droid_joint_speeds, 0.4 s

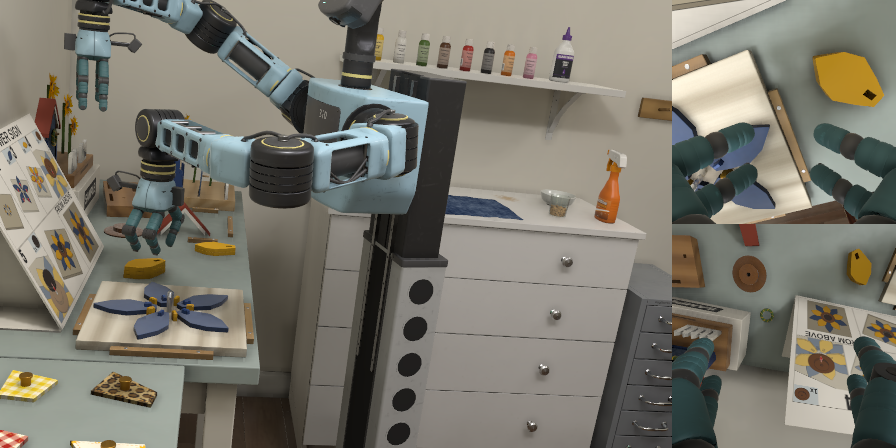R joints 127 23 -115 63 -56 98 126, 545 -163 1152, 0 0 -100, 0 100 0, 112, tips 19 -66 131, 19 66 131, -19 66 131, -19 -66 131. L joints 83 37 -85 106 -95 92 -53, 446 105 925, 0 0 -100, -53 -85 0, 41, tips 19 29 113, 19 -29 113, -19 -29 113, -19 29 113. Torso joints 676. Base. Camera 632 1396 1355, -37 -89 -26, -93 35 12

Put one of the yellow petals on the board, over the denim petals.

[0.00, 0.00, 0.00, 0.00, 0.00, 0.00, 0.00, 0.00, 0.000, 0.000, 0.000, 0.000, 0.000, 0.000, 0.000, 0.000, 0.000, 0.000, 0.000, 0.000, -0.02, -0.38, -0.03, -0.24, -0.06, -0.02, 1.56, 0.63, 0.000, 0.000, 0.000, 0.000, 0.000, 0.000, 0.000, 0.000, 0.000, 0.000, 0.000, 0.000, 0.001, 0.000, 0.000, 0.000]
